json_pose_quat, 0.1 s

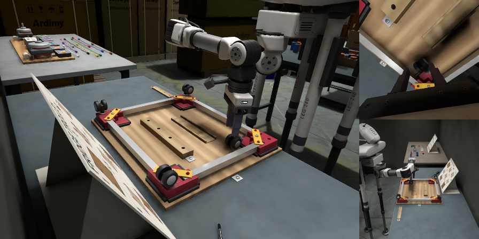R 519 235 74, 0 -1 -100, -27 -96 1, 50. Base. Camera 917 778 420, -34 -83 -45, -93 36 5
{"arm": {"position": [0.519, 0.235, 0.074], "rotation": [0.003, 0.991, -0.134, 0.001], "gripper": 0.050}, "base": [0.000, 0.000, 0.000]}

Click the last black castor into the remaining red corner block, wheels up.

{"arm": {"position": [0.512, 0.234, 0.074], "rotation": [0.003, 0.947, -0.321, 0.000], "gripper": 0.049}}
